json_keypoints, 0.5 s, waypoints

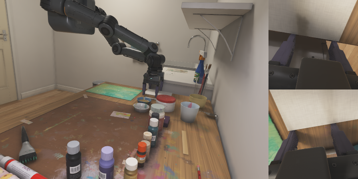R 619 -60 12, 0 0 -100, 100 0 0, 72. L 619 98 12, 0 0 -100, -100 0 0, 72. Base. Camera 835 -1045 332, -30 91 -29, 94 34 8
{"right": {"points": [619.0, -59.3, 132.4, 573.0, -59.5, 12.4, 664.9, -59.6, 12.3]}, "left": {"points": [618.8, 97.9, 132.3, 572.9, 98.0, 12.3, 664.8, 98.0, 12.3]}, "base": [0.0, 0.0, 0.000]}

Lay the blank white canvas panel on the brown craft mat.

{"right": {"points": [617.9, -51.5, 131.5, 571.7, -51.7, 11.6, 663.6, -51.6, 11.4]}, "left": {"points": [617.6, 89.9, 131.3, 571.7, 89.9, 11.3, 663.7, 89.9, 11.4]}, "base": [0.1, 0.0, 0.000]}
